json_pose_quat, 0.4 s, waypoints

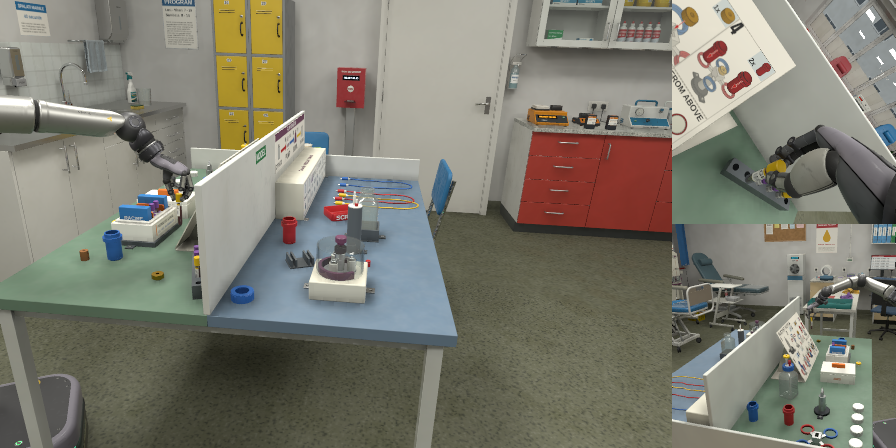R 581 -348 199, 0 0 -100, 94 -34 0, 8, tips 12 27 105, 20 47 106, 5 49 105, -9 35 47. Base. Camera 471 -1561 560, 39 85 -34, 91 -40 3
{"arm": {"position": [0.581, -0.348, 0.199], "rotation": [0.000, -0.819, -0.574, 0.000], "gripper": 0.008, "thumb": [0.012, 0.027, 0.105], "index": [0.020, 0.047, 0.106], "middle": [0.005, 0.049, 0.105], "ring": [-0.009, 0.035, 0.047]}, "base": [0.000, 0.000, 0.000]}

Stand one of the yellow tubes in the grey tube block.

{"arm": {"position": [0.534, -0.215, 0.238], "rotation": [0.000, -0.934, -0.357, -0.002], "gripper": 0.000, "thumb": [0.015, 0.041, 0.101], "index": [0.018, 0.036, 0.102], "middle": [0.005, 0.045, 0.103], "ring": [-0.009, 0.037, 0.047]}}
